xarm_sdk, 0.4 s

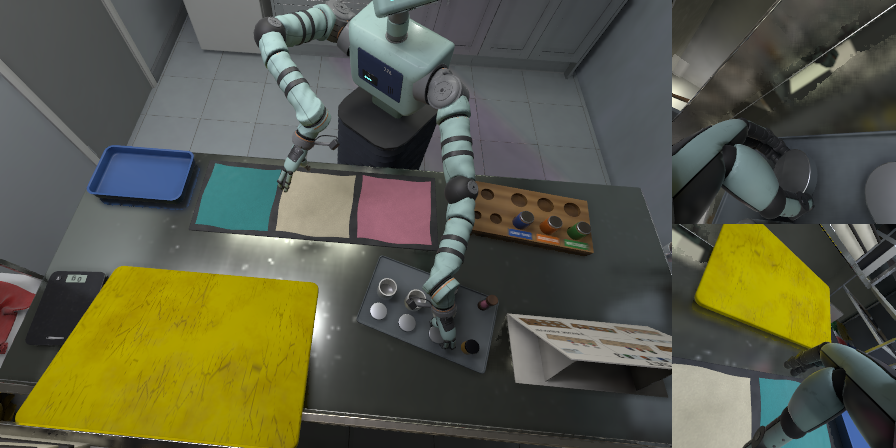R 558 63 194, 0 0 -100, 100 0 0, 81, tips 13 -10 103, 18 89 104, 3 90 105. L 587 656 30, 0 0 -100, -37 -93 0, 43, tips 13 -10 104, 18 -66 105, 3 -66 105. Base. Camera 906 530 1055, -33 -29 -90, -68 73 1
right.set_servo_cartesian([557.8, 63.2, 194.0, -179.9, 0.1, 90.0])
right.set_gripper_position(850)
right.move_thumb(12.6, -10.3, 103.3)
right.move_index(17.8, 89.0, 104.3)
right.move_middle(3.4, 89.6, 105.3)
left.set_servo_cartesian([586.8, 656.3, 30.0, -179.9, 0.1, -21.9])
left.set_gripper_position(454)
left.move_thumb(12.9, -10.3, 104.3)
left.move_index(17.8, -66.2, 105.3)
left.move_middle(3.1, -65.7, 105.0)
base.move(0.0, 0.0, 0.0)

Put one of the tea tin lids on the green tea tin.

right.set_servo_cartesian([557.4, 62.7, 194.3, -179.9, 0.1, 90.0])
left.set_servo_cartesian([583.9, 656.4, 99.6, -179.9, 0.1, -21.8])
left.set_gripper_position(296)
left.move_thumb(14.6, -31.4, 100.4)
left.move_index(17.1, -50.9, 102.4)
left.move_middle(3.4, -57.6, 103.1)
